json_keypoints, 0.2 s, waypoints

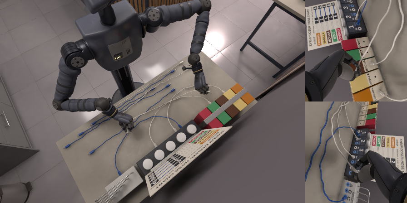R 459 -182 1008, 61 -27 -75, 38 92 -3, 4, tips 16 33 124, 16 59 126, 6 44 69, -10 41 61, -21 40 55. L 501 367 1008, 64 47 -61, -58 81 2, 4, tips 16 -34 124, 16 -61 126, 6 -45 64, -10 -43 56, -22 -41 51. Base. Camera 718 -151 1937, -34 18 -92, 52 85 -2
{"right": {"points": [386.4, -149.3, 1097.8, 454.6, -192.9, 1008.5, 463.7, -170.8, 1007.9], "thumb": [15.8, 32.7, 124.4], "index": [15.5, 59.3, 126.1], "middle": [6.5, 43.9, 68.9], "ring": [-9.8, 41.5, 61.3], "little": [-21.4, 40.3, 55.4]}, "left": {"points": [424.1, 309.8, 1080.7, 493.8, 376.3, 1008.2, 507.6, 357.0, 1007.7], "thumb": [15.7, -33.9, 124.3], "index": [15.6, -60.6, 125.8], "middle": [6.3, -44.5, 63.8], "ring": [-9.9, -42.6, 56.4], "little": [-22.1, -41.5, 51.2]}, "base": [0.0, 0.0, 0.000]}

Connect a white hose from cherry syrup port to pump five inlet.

{"right": {"points": [401.4, -158.9, 1092.9, 479.1, -189.2, 1006.0, 483.7, -169.8, 1005.7], "thumb": [15.8, 36.7, 123.4], "index": [15.7, 55.6, 125.1], "middle": [6.5, 43.9, 69.4], "ring": [-9.8, 41.0, 61.8], "little": [-21.4, 39.3, 56.4]}, "left": {"points": [418.5, 286.3, 1077.5, 499.1, 339.0, 1005.2, 508.0, 321.1, 1005.0], "thumb": [15.7, -38.9, 122.9], "index": [16.5, -55.8, 124.4], "middle": [6.2, -44.6, 65.8], "ring": [-9.9, -42.1, 58.8], "little": [-21.1, -40.6, 53.1]}, "base": [0.2, 0.0, -0.001]}
